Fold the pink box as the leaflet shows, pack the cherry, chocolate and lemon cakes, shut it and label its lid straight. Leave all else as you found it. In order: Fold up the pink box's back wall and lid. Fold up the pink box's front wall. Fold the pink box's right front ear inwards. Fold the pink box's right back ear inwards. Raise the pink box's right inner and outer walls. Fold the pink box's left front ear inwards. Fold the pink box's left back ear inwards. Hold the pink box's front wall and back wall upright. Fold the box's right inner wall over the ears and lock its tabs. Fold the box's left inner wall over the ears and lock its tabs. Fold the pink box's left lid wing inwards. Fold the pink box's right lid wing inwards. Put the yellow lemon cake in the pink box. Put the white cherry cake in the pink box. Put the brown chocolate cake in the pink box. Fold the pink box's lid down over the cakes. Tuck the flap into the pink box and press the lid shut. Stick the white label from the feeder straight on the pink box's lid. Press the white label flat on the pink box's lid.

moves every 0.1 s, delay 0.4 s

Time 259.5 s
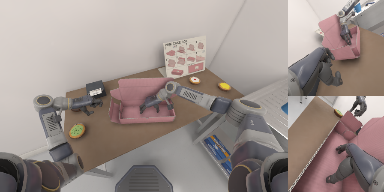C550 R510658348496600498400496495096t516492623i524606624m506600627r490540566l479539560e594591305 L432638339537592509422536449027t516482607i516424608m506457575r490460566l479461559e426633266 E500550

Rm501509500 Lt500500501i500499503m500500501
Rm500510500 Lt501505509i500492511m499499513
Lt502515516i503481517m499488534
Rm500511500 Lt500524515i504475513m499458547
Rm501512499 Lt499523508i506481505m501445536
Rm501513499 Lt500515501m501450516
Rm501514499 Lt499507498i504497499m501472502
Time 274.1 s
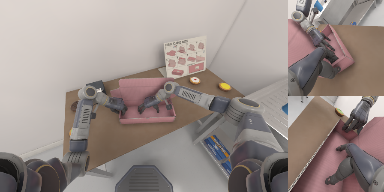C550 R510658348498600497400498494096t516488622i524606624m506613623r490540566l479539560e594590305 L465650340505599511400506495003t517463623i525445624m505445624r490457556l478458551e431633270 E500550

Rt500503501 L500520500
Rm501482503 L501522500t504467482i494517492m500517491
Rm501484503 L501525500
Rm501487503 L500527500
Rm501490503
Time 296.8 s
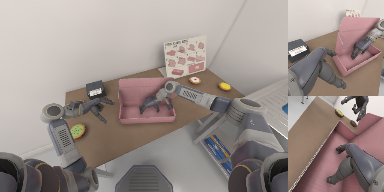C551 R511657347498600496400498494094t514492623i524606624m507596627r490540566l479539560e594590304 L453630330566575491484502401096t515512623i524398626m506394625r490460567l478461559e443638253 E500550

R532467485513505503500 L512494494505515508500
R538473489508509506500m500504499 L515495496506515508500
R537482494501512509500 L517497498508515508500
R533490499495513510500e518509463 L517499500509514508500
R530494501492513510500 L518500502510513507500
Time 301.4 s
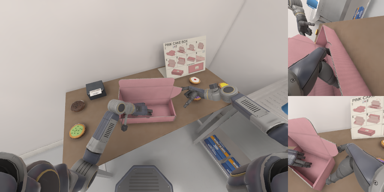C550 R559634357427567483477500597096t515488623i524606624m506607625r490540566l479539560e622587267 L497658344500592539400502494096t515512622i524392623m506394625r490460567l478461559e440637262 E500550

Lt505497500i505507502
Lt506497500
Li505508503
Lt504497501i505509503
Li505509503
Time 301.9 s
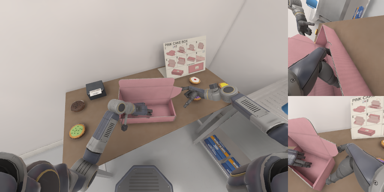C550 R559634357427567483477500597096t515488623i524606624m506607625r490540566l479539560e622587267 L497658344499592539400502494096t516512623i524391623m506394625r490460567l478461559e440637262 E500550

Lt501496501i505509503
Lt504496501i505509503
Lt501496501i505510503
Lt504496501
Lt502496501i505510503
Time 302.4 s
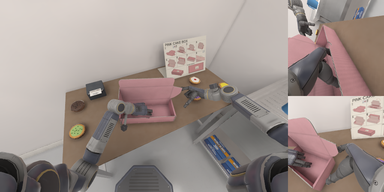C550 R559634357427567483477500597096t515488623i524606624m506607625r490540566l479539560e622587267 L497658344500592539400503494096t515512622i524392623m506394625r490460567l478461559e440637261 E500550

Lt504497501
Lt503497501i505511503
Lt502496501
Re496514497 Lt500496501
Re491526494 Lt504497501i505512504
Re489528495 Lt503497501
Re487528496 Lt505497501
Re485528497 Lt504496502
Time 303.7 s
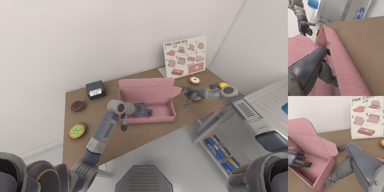C550 R559634357427567483477500597096t515488623i524606624m506607625r490540566l479539560e616602264 L497659344501592539400504494096t515512622i524393624m506394625r490460567l478461559e440637261 E500550

Re477520505 Lt502495501
Re478518506 Lt504496501
R499500498e478516505
R500500488500502500500e478518494 Lt503496502
R502501474500504500500e480519479 Lt502496502i505509503
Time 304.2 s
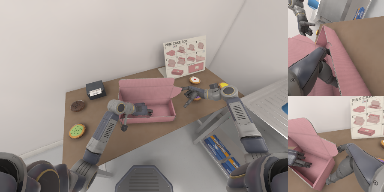C550 R559634357427567483477500597096t515488623i524606624m506607625r490540566l479539560e605616265 L497658344501592539400504494096t514513622i524395624m506394625r490460567l478461559e440637261 E500550

R497501467500506500500 Lt500495501
R488500468500507500500i499499500 Lt504496501
R477497474499508500500 Lt504496501
R470493481499509500500i501495502 Lt502496501i506509502
R465491488500511500500 Lt500496501
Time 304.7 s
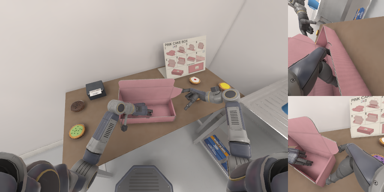C550 R559634352427567485480500598096t515488623i524606624m506607625r490540566l479539560e593626261 L498659344501592539400504494096t514513622i523396625m506394625r490460567l478461559e440637261 E500550

R463490495501513500500i503495502 Lt504497501
R464491503500514500500 Li506508502
R465494510500515500500i504496501 Lt500496501
R471496516500512500500i504498501 Lt504497501
R478498519500507500500 Lt503497501
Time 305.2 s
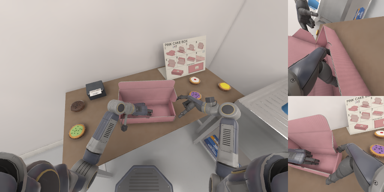C550 R548632340425567499500501600096t515488623i521608623m506607625r490540566l479539560e572636248 L497659344501592539400504494096t514512622i523395625m506394625r490460567l478461559e440637261 E500550

R487500514501503500500i502501499 Lt505497502i506507502
R496500505i501502499 Lt504497501i506506501
R507501492500496500500i501504498 Lt502497501i506505501
R518502480500491500500 Lt504497501
R525503480500487500500i500508497 Li507504501
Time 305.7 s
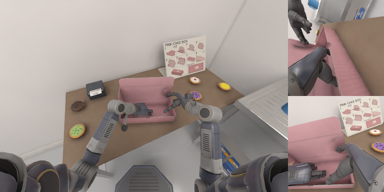C550 R533629347428567517524501597096t515488623i525602625m506607625r490540566l479539560e563638247 L498659344501592539400504494096t514511622i524395625m506394625r490460567l478461559e440637261 E500550

R528504486500485500500i500509497e527497504 Lt503497501i507503501
R533506494500485500500i499509497e540493507 Lt502497501i507503500
R536507500500487500500i499505498 Lt504498501i507503500
R540505503500491500500i499500500 Lt502498500i507503500
R541503504500494500500i499498501 Lt499497500
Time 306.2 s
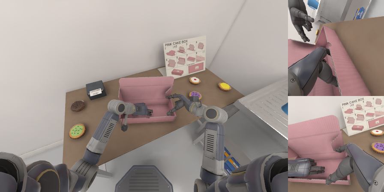C550 R539630342426567510514500599096t515488623i525601626m506607625r490540566l479539560e562638246 L498659344501592539400503494096t514511622i524395624m506394625r490460567l478461559e440637261 E500550

R528502503 Lt504498501i506502500
R510501501 Lt500497501i506501500
Ri500499500
Lt503498501i507500500
Li507500500
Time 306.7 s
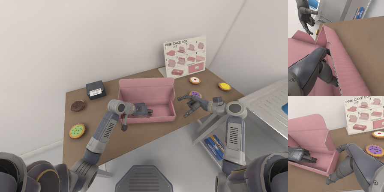C550 R559633341426566494493500600096t515488623i524607624m506607625r490540566l479539560e582633250 L497659344500592539400503494096t515510622i524394624m506394625r490460567l478461559e440637261 E500550

Lt505498501i507500500
R502499503501498498500 L500509498t504499501i506501500
R506497512504495492500 L500504498t502499500
R510496519506492487500 L500498497t504499500i505503500
R511495521506491486500 L500494497i505502500
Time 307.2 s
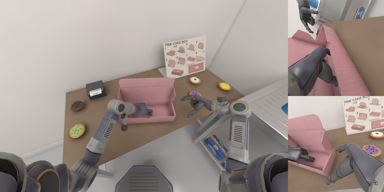C550 R562633341426567494492500600096t515488623i523602625m506607625r490540566l479539560e584633251 L497659344500592539400503493096t514510623i524392624m506394625r490460567l478461559e440637261 E500550

R511495520507491486500e525480520 L499485496t502501501
R510495519507491485500 L497470493t499503501
R510495519507492485500 L495458489499500500500t499503500i496496499
R510495520507492486500 L490455484498500500500t497502500i495496499
R511496520507491486500 L483458482497499500500
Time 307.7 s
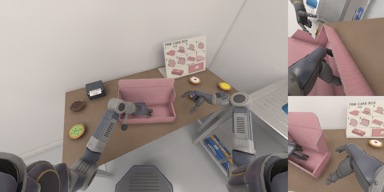C551 R566632348438578492481495598096t515488623i523602626m506607625r490540566l479539560e593627257 L497657343499593538400501494096t518509623i528396625m506394625r490460567l478461559e439637262 E500550

R511496519507491486500 L473465482496496499500
R510496519507491486500 L464475484496494499500i499500500
R510496519507491486500 L455486487496492499500
R510496519507492485500 L450495489495490498500
R510496519507492485500 L449499491495489498500
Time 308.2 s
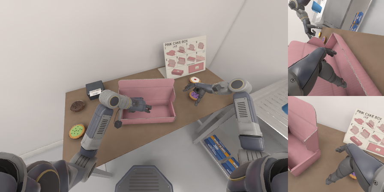C551 R574631359463593494462491592096t515488623i523602626m506607625r490540566l479539560e603616268 L493637337498594535400500494096t516511623i525394624m506394625r490460567l478461559e437635268 E500550

R508497516505493488500 L449499492495489498500
R504498508503496494500 L449500491495489498500e492501492
Re503497501 L449500491495489498500e491500494
L449499491495490498500
L450499490495490498500
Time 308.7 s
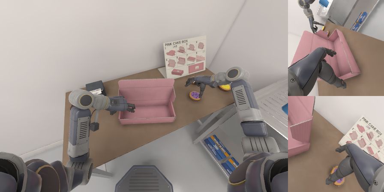C551 R581629371491600503444492583096t515488623i523602626m506607625r490540566l479539560e606608278 L469629330496596528403503478096t515512623i524394624m506394625r490460567l478461559e435636263 E500550

L450500491495489499500e486496498
L450500492496490499500e476494494
L451499491496490498500e470492491
L450499491495489498500e470490491
L450499491495490499500e472489491
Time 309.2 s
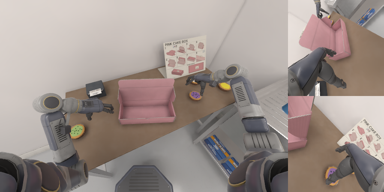C551 R582628374496600505441493580096t515488623i523602626m506607625r490540566l479539560e607605279 L441629324497598518409504458096t515512623i524394624m506394625r490460567l478461559e431636260 E500550

L450499491496490499500e474488491
L451499491496490498500e472486488
L451499491496490498500e468482484
L450499491496489498500e466479480
L458499492496491499500e472480482
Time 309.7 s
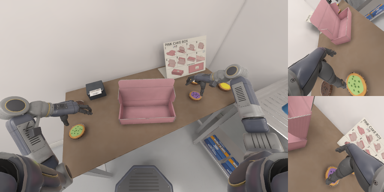C551 R582629374496600505441493580096t515488623i523602626m506607625r490540566l479539560e607605279 L413629320497600509420503441096t515512623i524394624m506394625r490460567l478461559e417631255 E500550

L479499495498495500500e486488491
hold
L501500500
hold
hold
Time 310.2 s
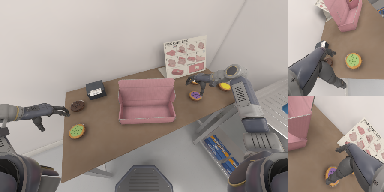C551 R582628374496600505441493580096t515488623i523602626m506607625r490540566l479539560e607605279 L387628315500600500432500426096t515512623i524394624m506394625r490460567l478461559e400621246 E500550

hold
R500499498 L501499498
hold
L500499498
R500499498
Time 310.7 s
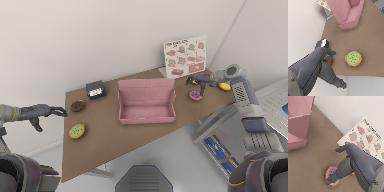C551 R582629374496600505441493580096t515488623i523602626m506607625r490540566l479539560e607605279 L386628315500600500434500425096t515512623i524394624m506394625r490460567l478461559e400620245 E500550

hold
hold
hold
hold
hold
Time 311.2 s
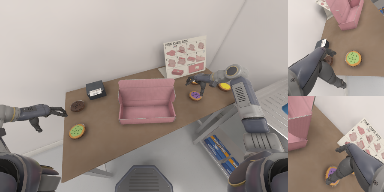C551 R582628373496600505441493580096t515488623i523602626m506607625r490540566l479539560e607606279 L386628314500600500434500425096t515512623i524394624m506394625r490460567l478461559e400620245 E500550

hold
B501495501
B502486503
B504474505
B505463506
B507454507
B508446509
B509441511
B509438511
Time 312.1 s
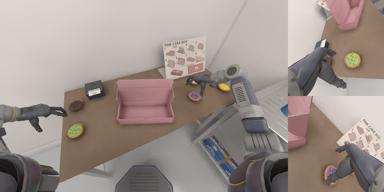C551 R583628373496600505441493580096t515488623i523602626m506607625r490540566l479539560e609606279 L387629314500600500434500425096t515512623i524394624m506394625r490460567l478461559e402620246 E500550

B510438511
B509439511
B509442510
B508448509
R499499499 B507456508
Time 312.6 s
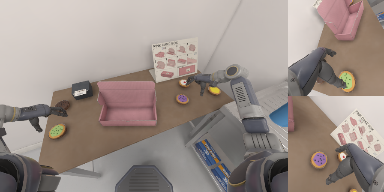C551 R582628373496600505441493581096t515488623i523602626m506607625r490540566l479539560e607606279 L386628314500600500433500425096t515512623i524394624m506394625r490460567l478461559e400620245 E500550

B505465506
B503475504
B502486502
hold
hold
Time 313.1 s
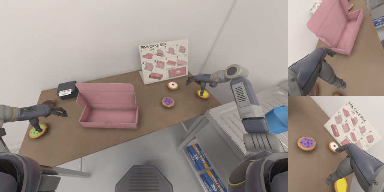C551 R582629373495600505441493580096t515488623i523602626m506607625r490540566l479539560e606606279 L385628314499600500434500425096t515512623i524394624m506394625r490460567l478461559e398620245 E500550

hold
hold
hold
hold
hold
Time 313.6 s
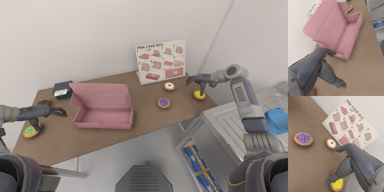C551 R582628373496600505441493580096t515488623i523602626m506607625r490540566l479539560e607606279 L385628314500600500434500425096t515512623i524394624m506394625r490460567l478461559e399620245 E500550

hold
R499499499
hold
hold
hold
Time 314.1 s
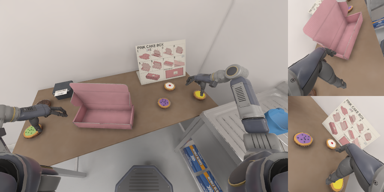C551 R582629373496600505441493580096t515488623i523602626m506607625r490540566l479539560e607606279 L386628314500600500433500425096t515512623i524394624m506394625r490460567l478461559e399620245 E500550

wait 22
R503500500
R519503506
R535507513
R542509516
R542510516
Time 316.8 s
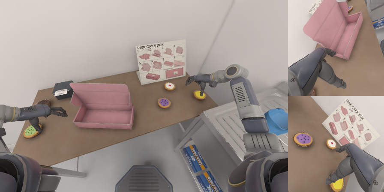C551 R582628373496600505441493580096t515488623i523602626m506607625r490540566l479539560e607606279 L386628314500600500434500425096t515512623i524394624m506394625r490460567l478461559e400620245 E500550

R534518512
R524525508501501500500
R512518503
R504506500
R500500499500500499500
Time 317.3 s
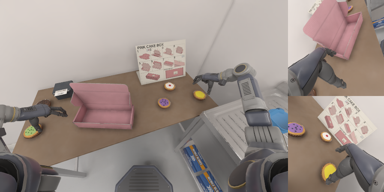C551 R600633380495600505441493580096t515488623i523602626m506607625r490540566l479539560e608600285 L386628314500600500434500425096t515512623i524394624m506394625r490460567l478461559e400620245 E500550

hold
hold
R500499499
hold
hold
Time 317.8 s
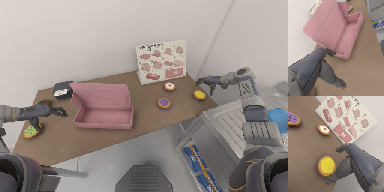C551 R606640383495600506441493581096t515488623i523602626m506607625r490540566l479539560e606599287 L386628314500600500434500425096t515512623i524394624m506394625r490460567l478461559e400620245 E500550

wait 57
R500519500
R500538501e492507502
R499537500500500499500
R500525499
R500513499
hold
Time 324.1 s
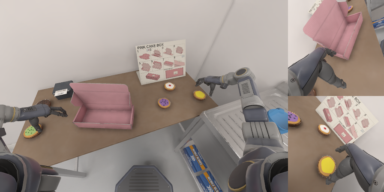C551 R606643383496600505441493581096t515488623i523602626m506607625r490540566l479539560e605600288 L386628314500600500434500425096t515512623i524394624m506394625r490460567l478461559e400620245 E500550

hold
hold
hold
hold
hold
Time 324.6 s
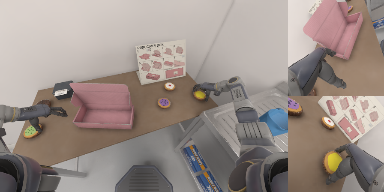C551 R606656383497600505441494581096t515488623i523602626m506607625r490540566l479539560e603603288 L386628314500600500434500425096t515512623i524394624m506394625r490460567l478461559e400620245 E500550

hold
Rt500505501i500497500m500494500
Rt500511501i500491500m500488500
Rt500511501i501495500m500487500
Rt500501500i501506498m500488500
Rt500505501i500503500m500499500
Rt500509502i500499501m500498501r500500499l500501499
Rt500515502i499494501m500499500r500500497l501500497
Rt500511502m500495500
Rt500508501m500493500r500500497l501501497
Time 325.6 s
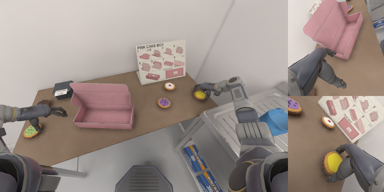C551 R606656383497600505441494581089t515494624i524599626m506597625r490540566l479539560e603603288 L386628314500600500434500425096t515512623i524394624m506394625r490460567l478461559e400620245 E500550

Ri500497501r500500497l501500497
hold
Rt499506501r500500497l500500498
hold
Rt499507501m500494500r499501497l500500498
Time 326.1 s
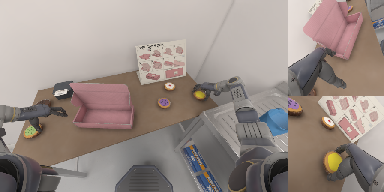C551 R606656383497600505441494581085t515498625i523598626m506598625r490540563l479539557e603603288 L386628314500600500434500425096t515512623i524394624m506394625r490460567l478461559e400620245 E500550

R500493499
R500476499l500501498
R500460499
R500453498i500498500r500501499
R500451497
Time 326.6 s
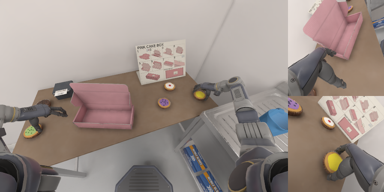C551 R606655383497600505441494581083t515498625i523597627m506596625r490541558l479539553e603603288 L386628314500600500434500425096t515512623i524394624m506394625r490460567l478461559e400620245 E500550

R500449495r500501499l500501499e512482499
R499448492e513480498
R499447490e511480499
R499446489500500501500e510479500
R500446489e509477501
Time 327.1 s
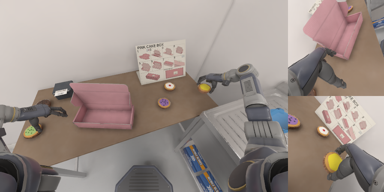C551 R606633383497600506441494581082t514499625i523596626m506596625r490542557l479541552e607598287 L386628314500600500434500425096t515512623i524394624m506394625r490460567l478461559e400620245 E500550

R500446489e507475503
R498446489e506474502
R493449488
R480458485
R467470483
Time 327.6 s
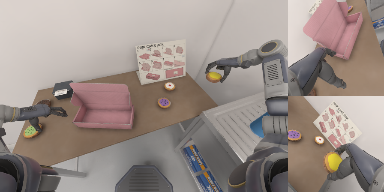C551 R606603378496600506442493581081t514500625i523596626m506595625r490542556l478541551e614586286 L386628314500600500433500425096t515512623i524394624m506394625r490460567l478461559e400620245 E500550

R456485483
R450495483m500495500r500501499e499509498
R448499483i501498500e498508500
R449500483e496508503
R448500483e494505507
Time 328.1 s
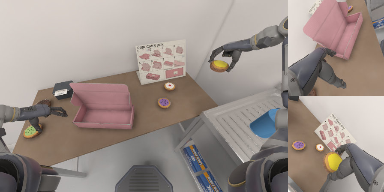C551 R595581370497600506442493581080t514500625i523596626m506595625r490542556l478541551e616577287 L386628314500600500433500425096t515512623i524394624m506394625r490460567l478461559e400620245 E500550

R448499483i500499500m500495500
R448499483
R448500483
R449500483e488495517
R449499483e486491519
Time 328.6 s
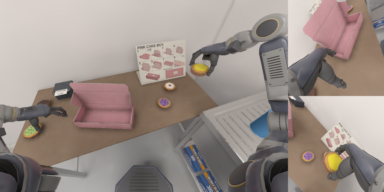C551 R566581361497600506442493581079t514500625i524595626m506594625r490543556l478541551e615581287 L386628314500600500433500425096t515512623i524394624m506394625r490460567l478461559e400620245 E500550

R449499483e483490521
R449499483e480489523
R449499483
R449499483
R449499483
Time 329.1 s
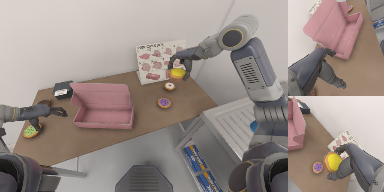C551 R537581352497600506442494581079t514500625i524595626m506594626r490543556l478541551e608580296 L386628314500600500433500425096t515512623i524394624m506394625r490460567l478461559e400620245 E500550

R449499483e465485524
R449499483e462483522
R449499483t500505500e458485520
R449499483e457485517
R450499483t500505500i500499500
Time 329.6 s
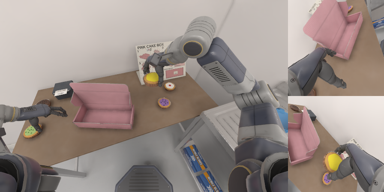C551 R508581343497600505442494581079t514500625i524595626m506594626r490543556l478541551e594573310 L386628314500600500433500425096t515512623i524394624m506394625r490460567l478461559e400620245 E500550

R450499483t500506500i499498500m500495500
R450499483m500494500
R450499483i500497500e452489503
R450500482e452489499
R450500482t500507500m500494499e452489495
